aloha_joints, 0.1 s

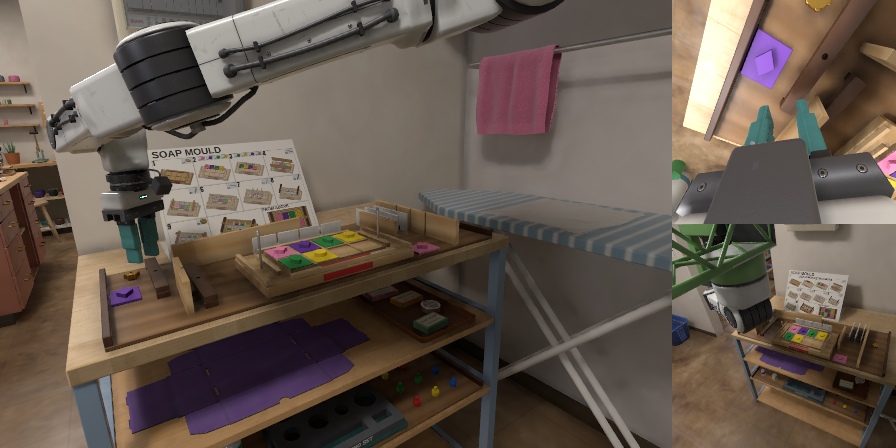R joints -70 75 89 56 -77 -83 -28, 811 370 936, 0 0 -100, 66 -75 0, 30. Torso joints 509. Base. Camera 25 407 1162, 83 -49 -26, -51 -86 -5
[-1.218, 1.301, 1.547, 0.970, -1.338, -1.442, -0.481, 0.32, 0.509, 0.000, 0.000, 0.000]

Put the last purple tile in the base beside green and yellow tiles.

[-1.112, 1.267, 1.512, 0.691, -1.332, -1.371, -0.245, 0.32, 0.509, 0.000, 0.000, 0.000]
